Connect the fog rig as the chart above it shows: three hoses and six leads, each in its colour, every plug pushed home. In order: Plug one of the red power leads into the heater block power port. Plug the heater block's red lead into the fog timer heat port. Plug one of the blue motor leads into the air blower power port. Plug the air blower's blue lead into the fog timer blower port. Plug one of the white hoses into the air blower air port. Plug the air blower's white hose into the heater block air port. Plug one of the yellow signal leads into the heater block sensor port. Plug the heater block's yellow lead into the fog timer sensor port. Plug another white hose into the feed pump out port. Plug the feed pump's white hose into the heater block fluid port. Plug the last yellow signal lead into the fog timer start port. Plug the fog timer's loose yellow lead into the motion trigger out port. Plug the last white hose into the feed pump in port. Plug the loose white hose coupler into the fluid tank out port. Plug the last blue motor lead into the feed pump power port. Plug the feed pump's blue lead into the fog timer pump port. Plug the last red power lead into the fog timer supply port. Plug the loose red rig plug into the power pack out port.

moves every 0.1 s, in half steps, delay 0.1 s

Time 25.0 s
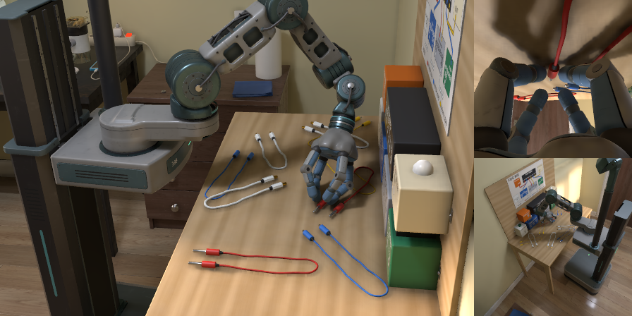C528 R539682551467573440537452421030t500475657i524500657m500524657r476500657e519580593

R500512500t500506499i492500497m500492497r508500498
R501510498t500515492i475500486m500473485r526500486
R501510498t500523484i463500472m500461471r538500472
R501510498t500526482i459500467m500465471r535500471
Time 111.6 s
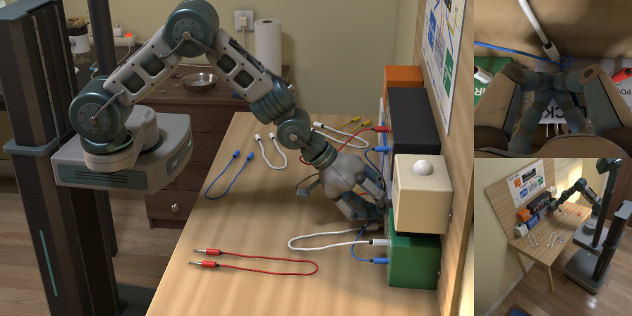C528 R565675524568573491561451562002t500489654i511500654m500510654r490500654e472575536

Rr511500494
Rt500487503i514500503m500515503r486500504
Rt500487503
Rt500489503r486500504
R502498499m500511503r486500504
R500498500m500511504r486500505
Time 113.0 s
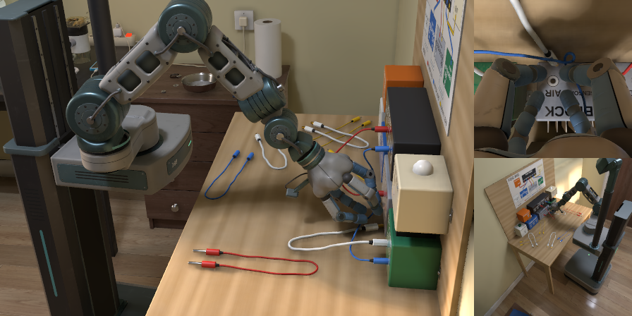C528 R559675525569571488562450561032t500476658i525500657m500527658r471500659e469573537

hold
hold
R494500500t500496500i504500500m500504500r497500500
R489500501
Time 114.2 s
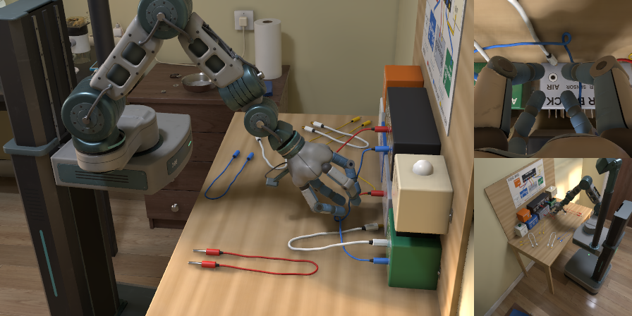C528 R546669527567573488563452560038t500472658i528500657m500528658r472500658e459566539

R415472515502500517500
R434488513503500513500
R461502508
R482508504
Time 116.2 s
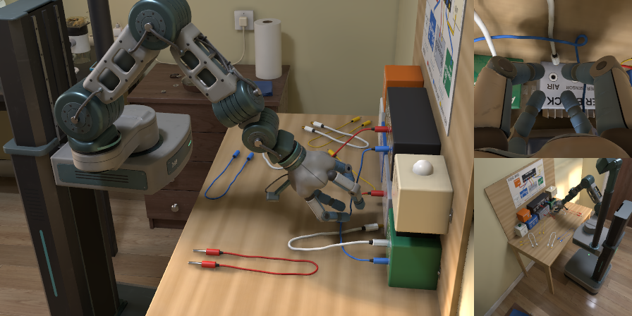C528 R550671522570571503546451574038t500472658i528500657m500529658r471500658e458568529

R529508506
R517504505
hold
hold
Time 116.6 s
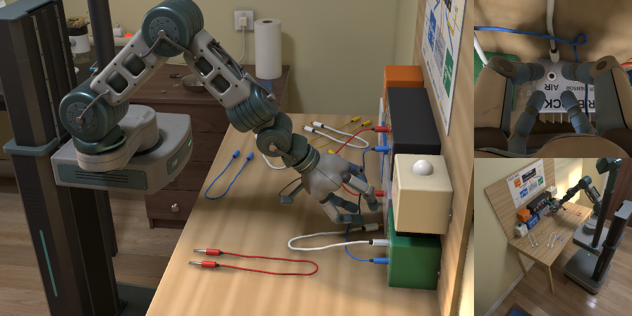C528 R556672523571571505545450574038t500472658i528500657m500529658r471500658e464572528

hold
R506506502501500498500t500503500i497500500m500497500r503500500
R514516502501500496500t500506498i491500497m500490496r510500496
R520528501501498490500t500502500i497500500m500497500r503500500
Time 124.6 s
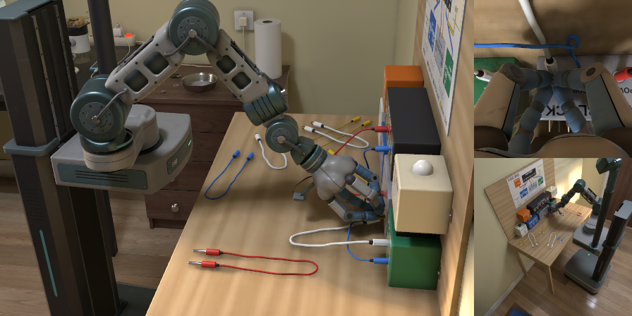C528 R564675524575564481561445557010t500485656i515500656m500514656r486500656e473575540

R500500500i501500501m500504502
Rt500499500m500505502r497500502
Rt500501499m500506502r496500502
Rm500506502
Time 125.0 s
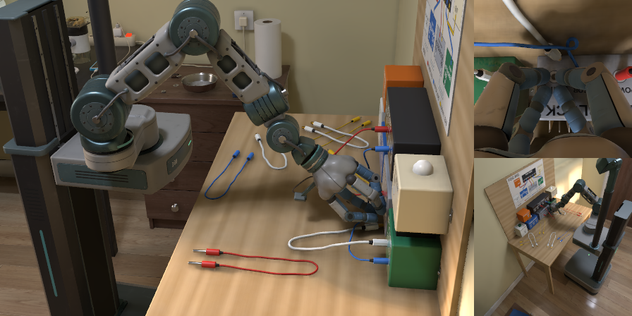C528 R564675524575564481561445557014t500482658i518500658m500514656r484500657e473575540

Rm500506502
Rt500499500i501500499m500508502r495500501
Rt500493500i507500499m500515502r488500501
Ri507500500m500516502r487500501
Rm500516503r487500502
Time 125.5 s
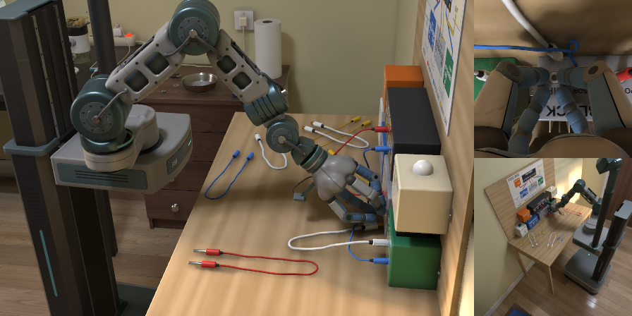C528 R563675524574564481561446557021t500479657i521500657m500519656r480500656e473575540

R506498500m500515503r489500502
R506498500m500514504
R506496500
R500496500501498502500m500513505r492500503
R493496502502494507500m500513505
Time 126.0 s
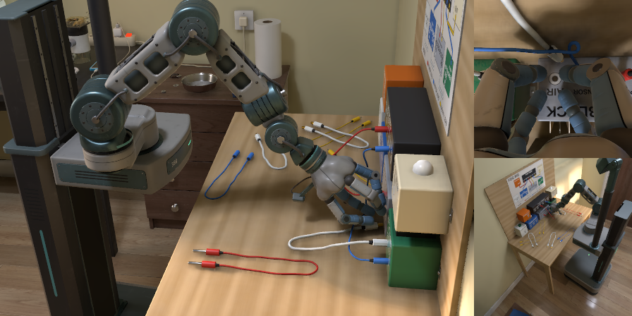C528 R563676524574564481561446557029t500476657i524500657m500524655r474500656e473575540

R487496503501492511500m500512505
R484498504501490513500r498500502
R487500503502492509500m500504502r505500499
R494498500m500495499r507500498
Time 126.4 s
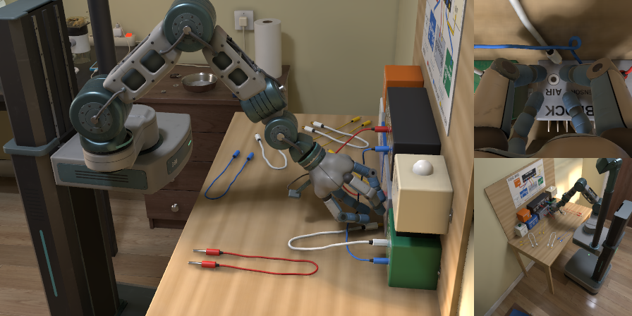C528 R560675525571569486562449560040t500476657i524500657m500535660r468500659e471573539

Rm500490497r506500498
Rm500490497r504500499
hold
hold
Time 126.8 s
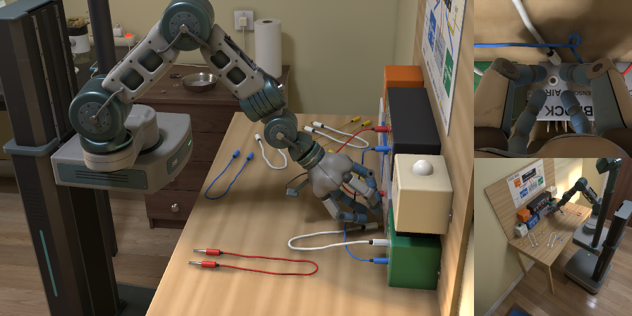C528 R559675525570570487562450561033t500476657i524500657m500527658r474500657e470572538

Rt500498500i502500500m500500499r499500500
R496500501t500496500i504500500m500503500r496500500
R489500501
R485500502m500503500
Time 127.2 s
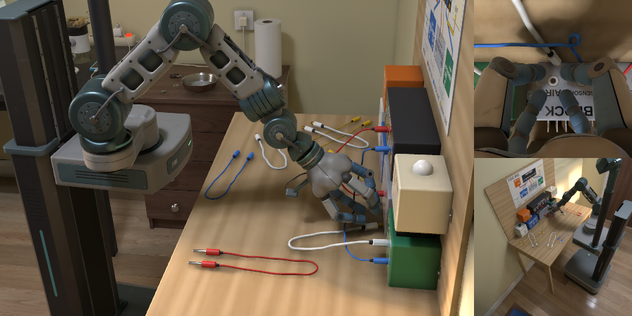C528 R559675525570571487562450561035t500473657i527500657m500526657r473500657e470572538

R484500504
R484494504
R478486504499500502500
R461474506501500504500
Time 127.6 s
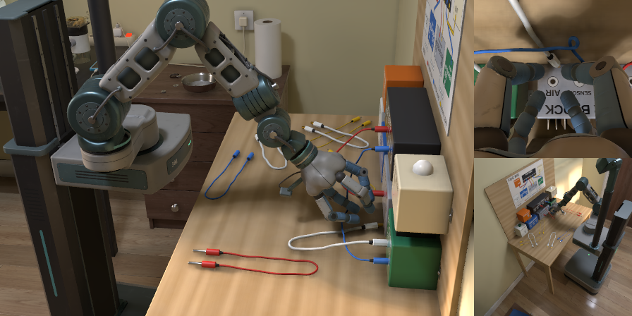C528 R555674526570571487562450561038t500472657i528500657m500528657r472500657e468571538

R442464509502500507500
R420458514503500513500
R406458518502500517500
R415470517502500515500
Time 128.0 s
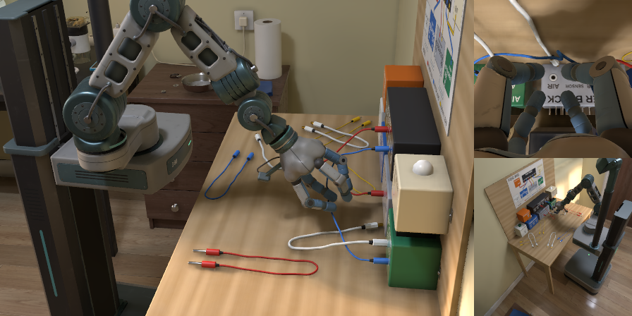C528 R541666528565575488565453560038t500472657i528500657m500528657r472500657e456563540

R435488512503500513500
R463502507
R482508504
hold
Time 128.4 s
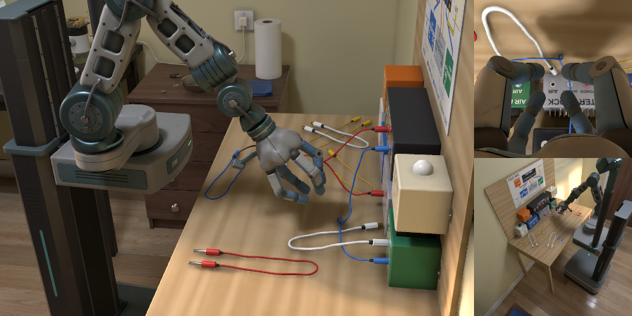C528 R529664531559580489568457559038t500472657i528500657m500529657r472500657e445557541

R498504499
hold
R500500500
hold
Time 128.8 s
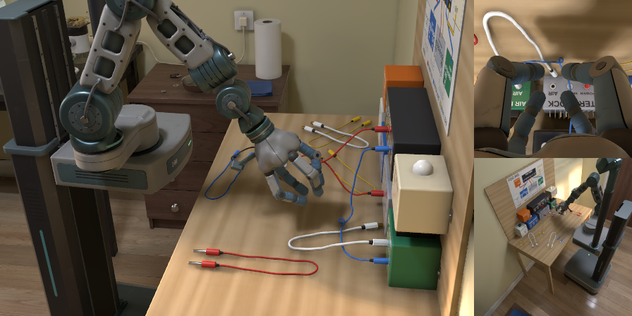C528 R528665531559580489568458559038t500472657i528500657m500529657r472500657e445557541

hold
hold
hold
hold
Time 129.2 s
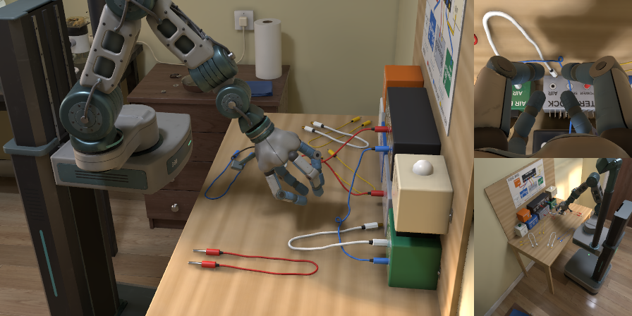C528 R529665531559580489568458559038t500472657i528500657m500529657r472500657e445557541

R510502494
R520506487500498500500
R537510477499490496500e526522482
R547512471498482491500
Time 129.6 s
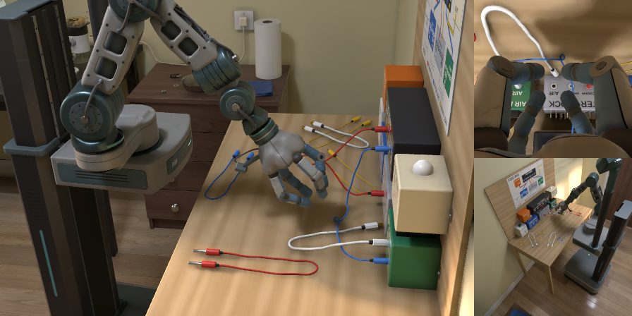C528 R532666529559580490567457561038t500472657i528500657m500529657r472500657e447558540

R551512470499476487500
R554514475501472488500
R558514483502470486500
R559514487502472486500
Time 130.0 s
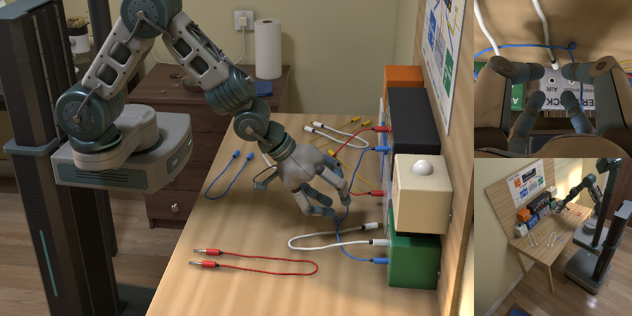C528 R543669524566575501552453571038t500472657i528500657m500529657r472500657e454564533

R557514495501482490500
R549512503
R535508507
R519504505
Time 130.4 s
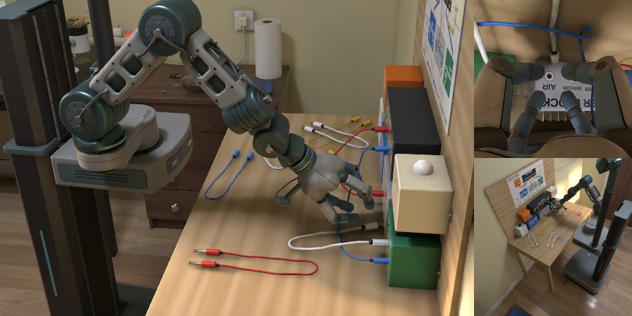C528 R554671523570571509541450576038t500472657i528500657m500529657r472500657e463570526

R508502502
hold
hold
R500500500
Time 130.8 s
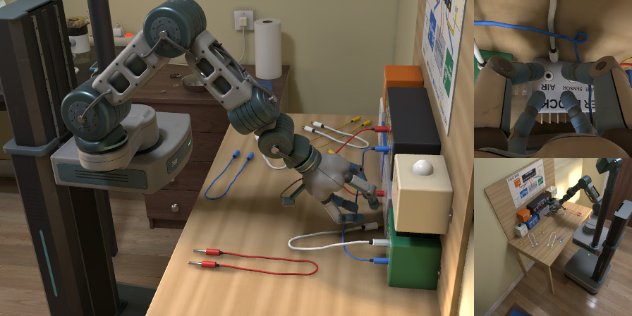C528 R556672524570571509541450576038t500472657i528500657m500529657r472500657e465571527

hold
hold
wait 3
R508506502t500503499i496500499m500496499r504500499
R514514502501500496500t500512495i482500492m500482492r518500492
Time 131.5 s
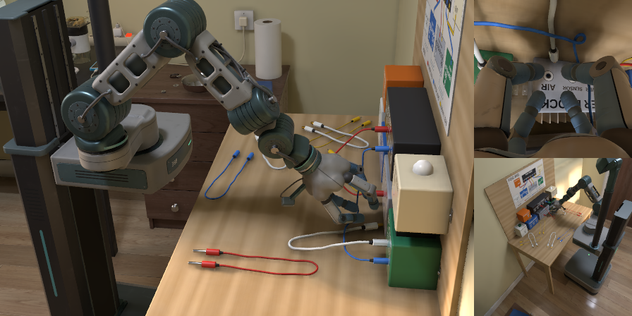C528 R556672524570571509541450576038t500472657i528500657m500529657r472500657e465571527

R522528504501502490500t500505498i492500497m500492497r508500497
R522536504501502488500t500512494i481500490m500481490r519500490
R515532504500502492500t500499501i501500501m500501501r499500501
R508522502t500506498i491500496m500491496r509500496
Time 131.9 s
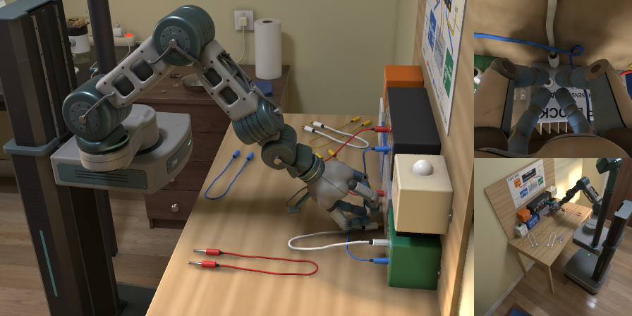C528 R560677524574567509539447575015t500481653i515500652m500515652r485500652e470576526

R501518502t500491505i514500507m500513507r487500507
R500518500
R500516500
R500512500t500502501i500500502m500499502r500500502
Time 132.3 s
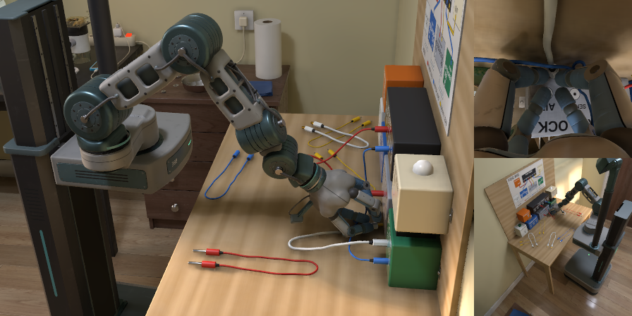C528 R561681525575566508539447575024t500477656i520500655m500520656r480500655e472580525

R498512499
R500512500t500503501i502500501m500495500r504500500
R500512500500500500500t500504499i494500498m500492497r507500497
R500514500t500516492i475500487m500475486r525500486
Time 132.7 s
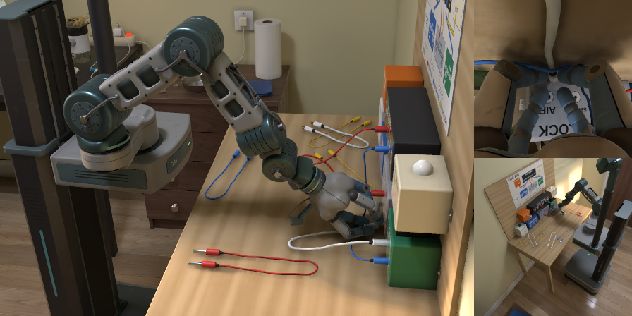C528 R561682524575565508538447575022t500479657i521500657m500520658r480500657e473581525

Rt500526483i461500473m500463472r538500472
R500512500t500528482i459500469m500466473r534500473
Ri460500470m500471476r530500476
Ri460500469m500470475r530500475
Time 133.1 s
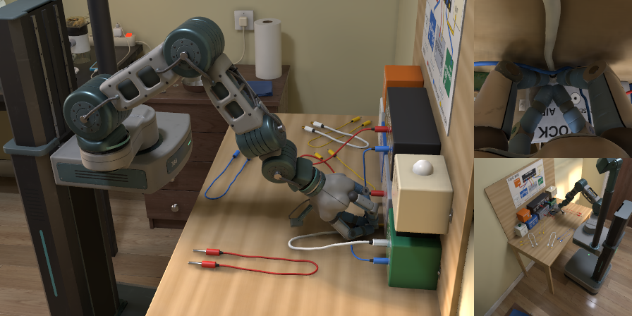C528 R561683525576565508538446575007t500482655i518500656m500508652r491500652e473581525

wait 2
R498500501e491500504
R493490502
R491484504500502500500
R489484501500508500500t500523486i465500475m500475481r525500481
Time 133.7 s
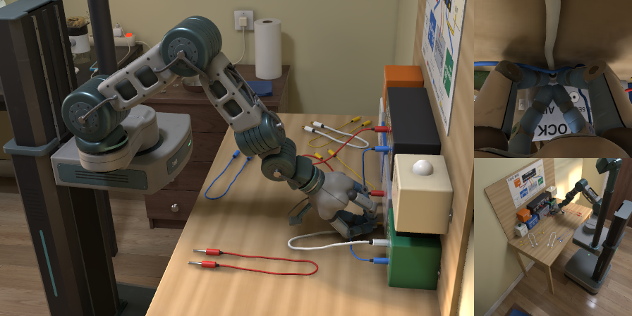C528 R560682525575566508539447575006t500482655i518500656m500508652r491500652e472581526

R491488504500516500500t500518491i472500483m500482488r518500488
R493486504500522500500t500512494i479500489m500490494r511500494
R493486504500528500500t500513494i478500488m500488493r512500493
R493486502500532500500t500516491i474500484m500484489r516500489
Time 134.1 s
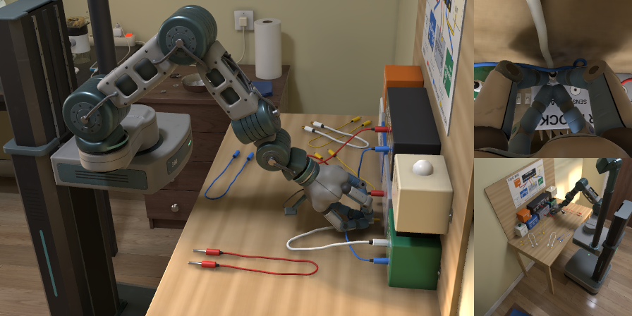C528 R558679525575566499548447570008t500482656i519500656m500509653r490500653e470577530

R499486504500530500500t500519489i470500481m500480486r520500486
R501486502500524500500t500521488i467500479m500477484r523500484
R504490501498516499500t500523486i464500475m500475481r526500481
R504494499t500525484i461500471m500472477r529500477
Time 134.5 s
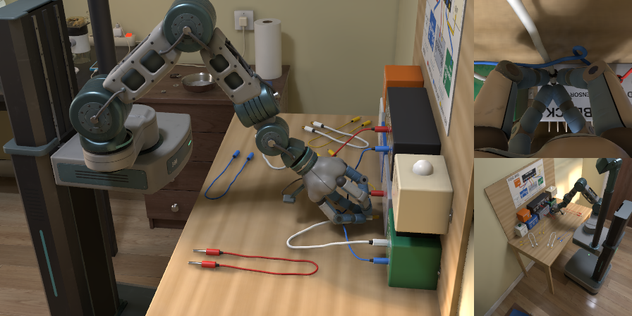C528 R558676525574565485560446559007t500482656i518500656m500508652r491500652e471573538

Rt500523486i464500475m500475480r526500480
Rt500518490i471500482m500482487r519500487
Rt500512494i479500488m500489493r511500493
Rt500510495i482500490m500492495r508500495
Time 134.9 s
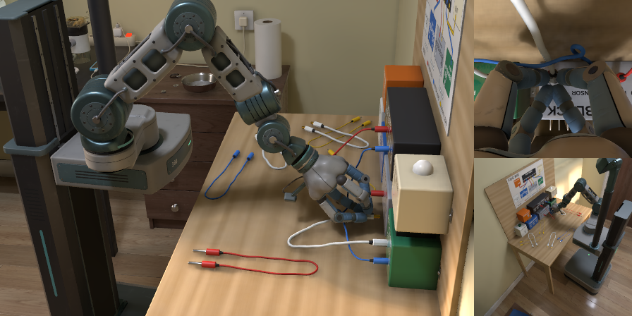C528 R558676525574565483561447559007t500482656i518500656m500508652r491500652e471573540

Rt500511495r509500495
hold
hold
hold
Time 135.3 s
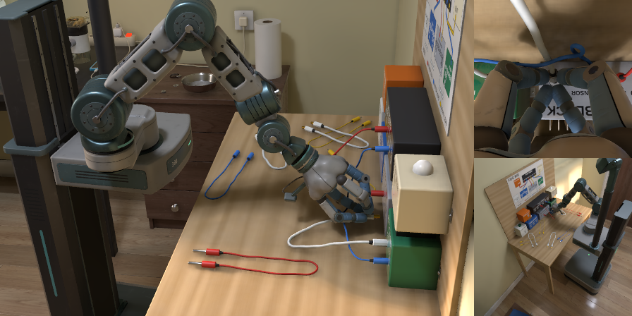C528 R558676525574565483561447559009t500481656i519500656m500509653r490500653e471573540

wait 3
R504500501
R510500503
R518500501
R524500496
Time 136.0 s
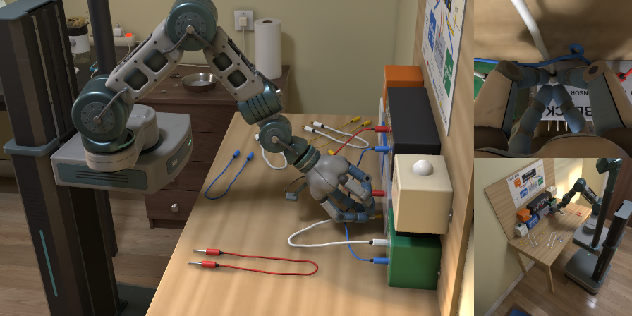C528 R560676525574565483561447559009t500481656i519500656m500509653r490500653e472573540

R518500494
R511498497
R507496498500500500500t500514493i478500488m500487492r513500492
Rt500517491i474500484m500483489r517500489
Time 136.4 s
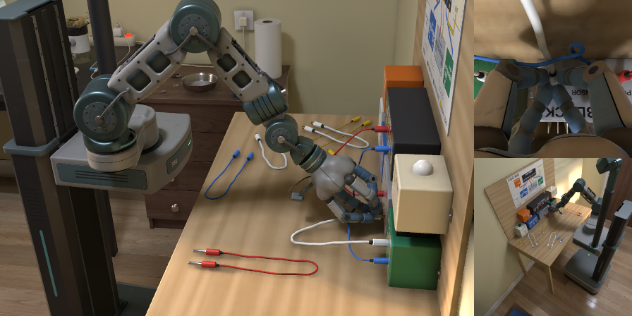C528 R562676525573566483561447559009t500481656i519500656m500509653r490500653e474574540

Rt500519489i470500481m500480486r521500486
Rt500522488i467500478m500477483r524500483
R506500500t500525485i462500472m500472478r528500478
R511500499
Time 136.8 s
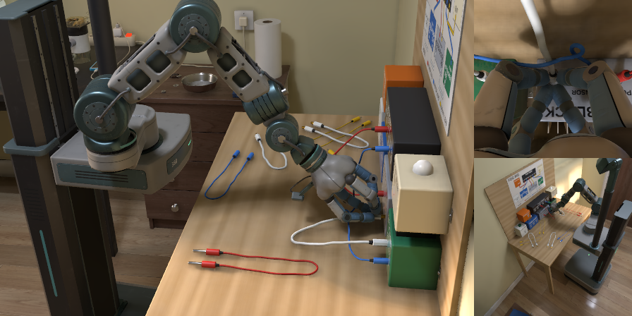C528 R562676525573566483561447559007t500482656i518500656m500508652r491500652e474574540

R515498498m500473478
R518498496t500524485i463500473
R521494497
R526494497m500474479r527500479
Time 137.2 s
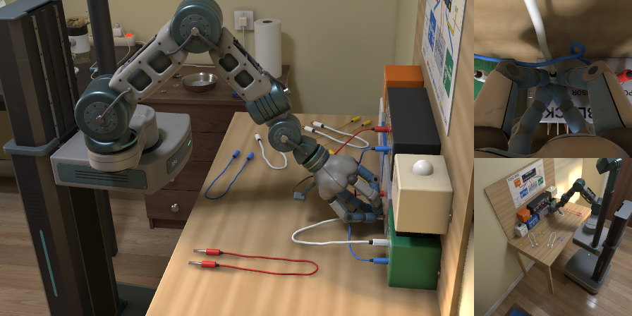C528 R564676524573567483562447559006t500483655i518500656m500508652r491500652e475574539

R530494496
Ri462500472m500473478r528500478
hold
hold
R508496500t500522487i465500476m500476481r525500481
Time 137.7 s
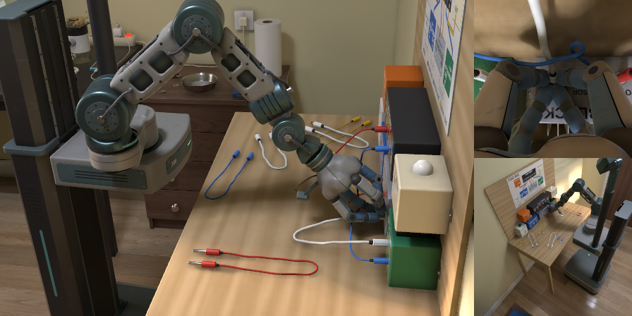C528 R565676524572567483562448559006t500483655i518500656m500508652r491500652e475574539

R498498501t500511494i480500488m500490493r511500493
R493500502t500498501i499500499m500509503r492500503
R491500502t500493502i507500501m500517505r484500505
R487498503t500493502i507500502
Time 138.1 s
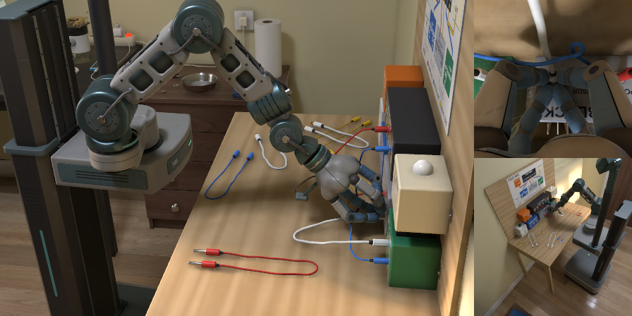C528 R565675524574565483561447559013t500480656i520500656m500512654r487500654e475574539

R485496502t500491501i510500501m500515503r486500503
R482490504t500493501m500512503r489500502
R478484504t500497500i503500500r495500501
R472482505m500502500
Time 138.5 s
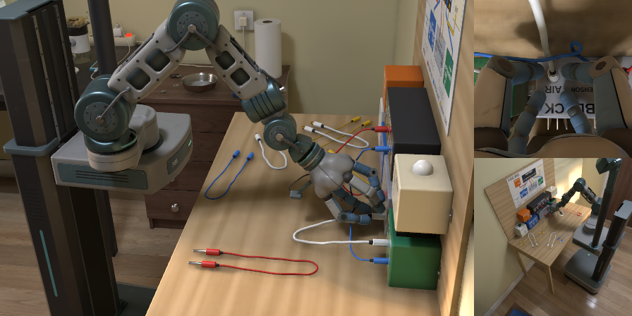C528 R561674525574566483561447559039t500470658i529500658m500529658r471500658e473573540

R467482508t500501500e465484505
R449474513500498500500t500501500m500498500e448476507
R427460524500494500500m500499500
R412450536502486501500
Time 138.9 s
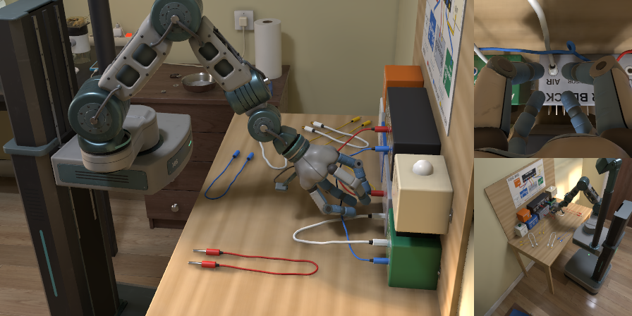C528 R552669527574565484560447559039t500471658i529500658m500529658r471500658e465568541

R407448547501476502500
R409450561501464502500
R415452569501456502500
R431458573501448504500
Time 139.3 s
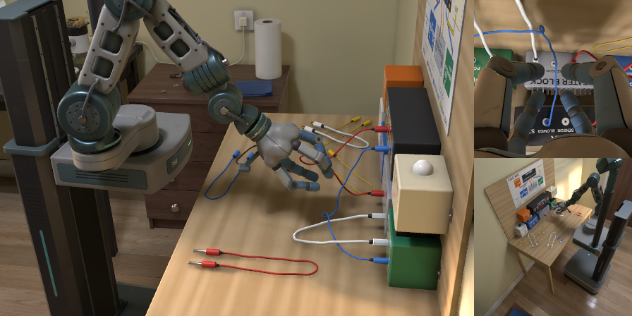C528 R532658539575566499548447570038t500471658i528500657m500529658r471500658e444557541

R447464575501442504500e436490491
R464472573501440502500e463498490
R473478571499440502500
R486486569499440502500
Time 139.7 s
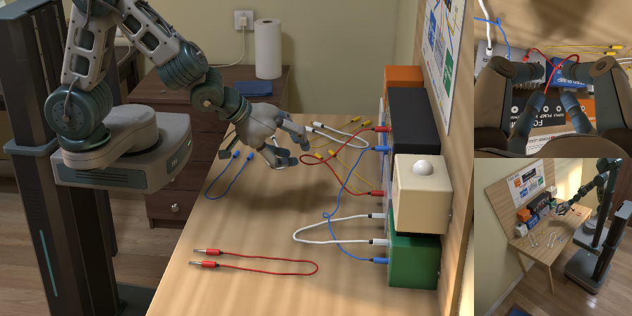C528 R521651555568568527518448584038t500471658i528500657m500529658r471500658e430554540

R495490567501440504500
R499494566501440504500
R507498566499440502500
R515504566498440501500
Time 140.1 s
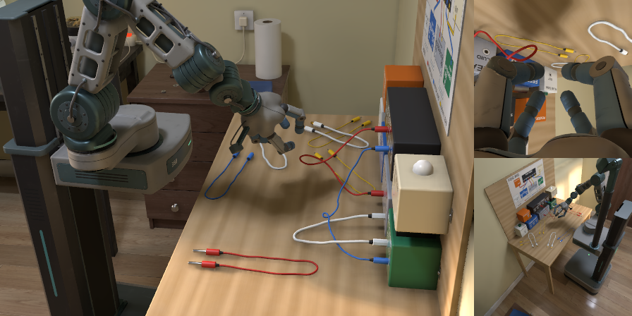C528 R519649570549570552483449584038t500471658i528500657m500529658r471500658e436555537

R520508565498442501500
R528514567499442502500
R534520567499444502500
R544528568498444499500
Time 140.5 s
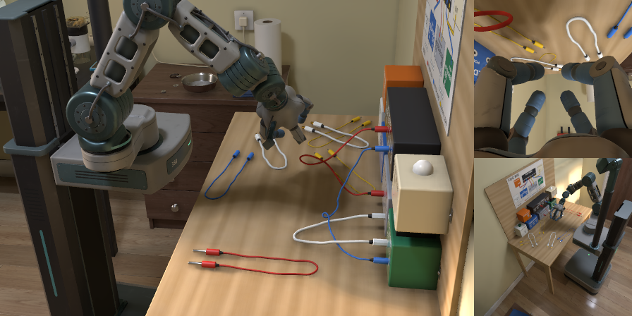C528 R523651584522571567449450570038t500471658i528500657m500529658r471500658e455560535

R554536570498444499500
R567550568498448499500
R576562564498456499500
R570562550498472499500
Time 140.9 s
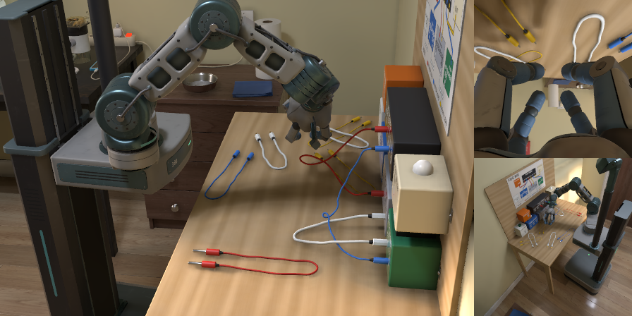C528 R535660599494572569426451546038t500471658i528500657m500529658r471500658e483572539

R556556531500488500500
R536538514501498498500
R522522504
R510508501
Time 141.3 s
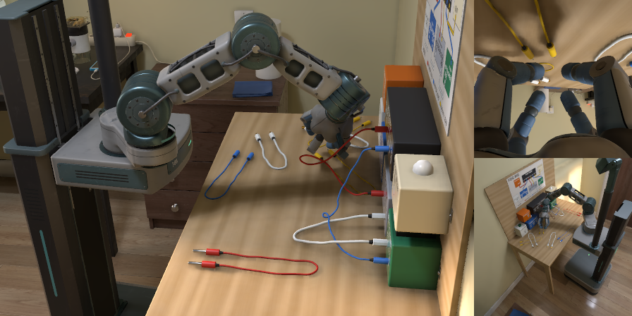C528 R545671605487573568422451538038t500471658i528500657m500529658r471500658e502585545

hold
hold
hold
R496506507t500502500i499500500m500498500r502500500
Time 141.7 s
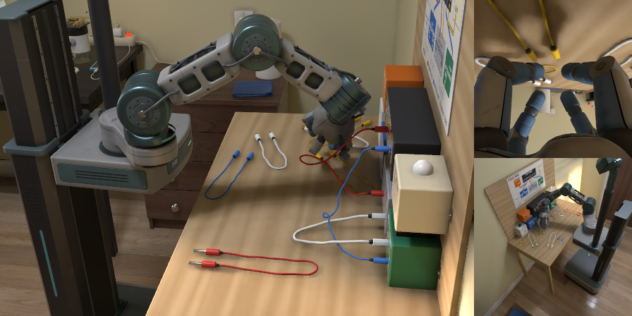C528 R546671605488573568422451539038t500471658i528500657m500529658r471500658e503586545

R494516513498500499500t500508497i488500495m500488495r513500495
R492530521494502498500t500504500i496500500m500496500r504500500
R492536523492502498500t500510496i485500494m500485494r516500493
R493532517t500498501i503500502m500503502r498500501
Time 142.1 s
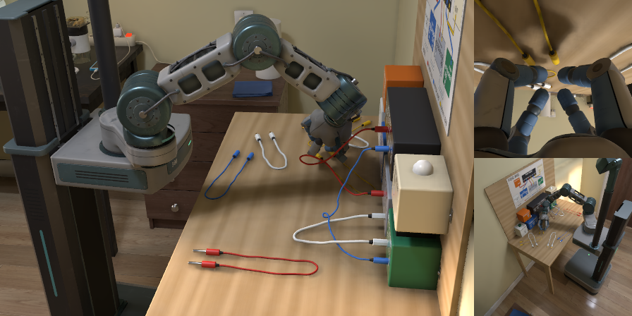C528 R545676608489574566422453540026t500477657i522500656m500522656r478500656e503587547

R498524508t500497501r496500502
R499522502
R500520500
R500518500
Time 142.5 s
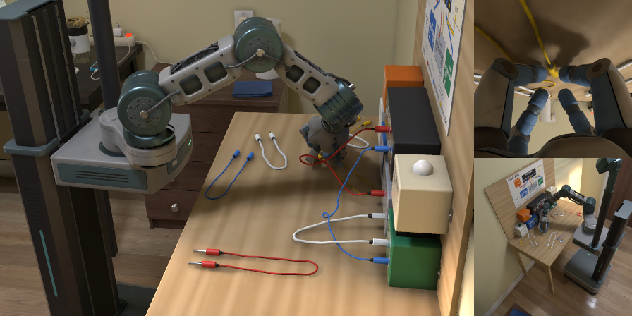C528 R544681609489575565422454541029t500476657i524500657m500524657r477500657e503589549

R500514500t500505500i495500500m500495500r506500500
R498514499t500506499i493500498m500492497r508500497
Rt500515492i476500487m500473485r527500485
R498512499t500523485i464500473m500461471r539500471
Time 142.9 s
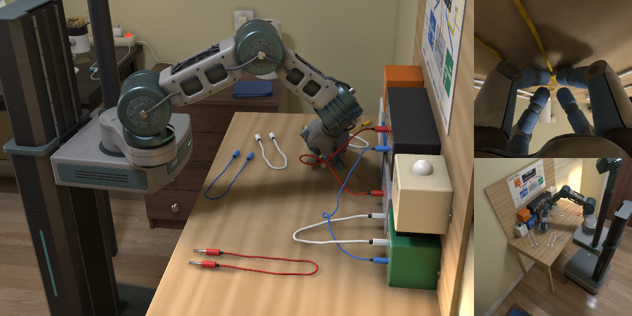C528 R545683609490575565421454541017t500482655i518500655m500518656r483500656e504590549

Rt500525482i461500468m500464470r536500470
R500508500t500524484i463500470m500469475r531500474
R499510502t500522486
hold
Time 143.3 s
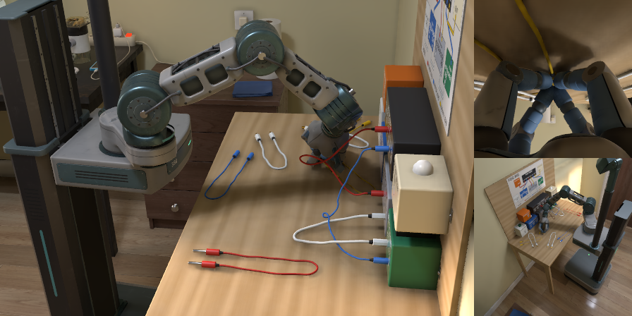C528 R544684609490575565421454541003t500487652i513500653m500509651r492500651e504591549

hold
Rt500519488i468500475m500473478r527500478
R500508500t500506497i484500491m500489493r510500493
Rt500491503i506500502m500511504r488500504
R500506500t500485505i515500504m500519506r480500506
R500502500t500484505i517500505r482500506
R501494498t500485505i517500505
